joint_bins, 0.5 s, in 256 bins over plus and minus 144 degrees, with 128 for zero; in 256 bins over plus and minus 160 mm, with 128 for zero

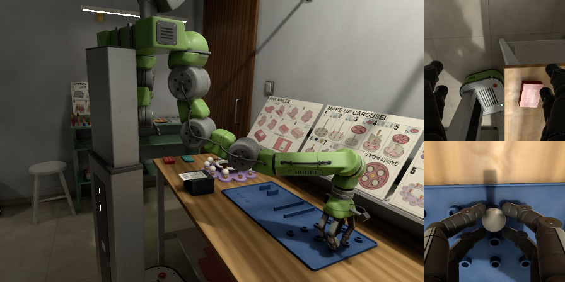R joints 58 13 46 40 138 123 -89, 350 -628 47, 0 0 -100, -98 20 0, 19, tips 18 -17 146, 18 18 147, -18 18 147, -18 -19 146. L joints 63 -15 77 55 109 160 -151, 269 563 151, 0 0 -100, 95 -31 0, 126, tips 18 74 147, 18 -74 147, -18 -74 147, -18 74 147. Torso joints 699. Base. Camera -416 -949 539, 61 76 -25, 79 -62 4

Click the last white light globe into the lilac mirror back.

128 128 128 128 128 128 128 0 128 135 128 128 121 128 128 121 128 128 133 128 128 128 128 128 128 128 128 255 128 128 128 128 128 128 128 128 128 128 128 128 128 128 128 128
